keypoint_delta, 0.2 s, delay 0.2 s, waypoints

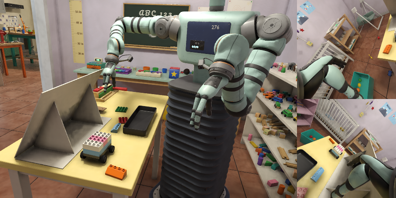R -166 262 875, 2 100 0, -29 0 -96, 54, tips 13 -5 105, 13 85 105, 5 37 62. L 154 213 474, 0 100 0, 61 0 79, 81, tips 13 10 103, 18 -89 104, 3 -90 105. Base. Camera 457, 2 33 94, 100 -5 0

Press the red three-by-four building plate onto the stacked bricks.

R539578544471500499522499502t500500500i500500500m500500500 L500500499 B500500500
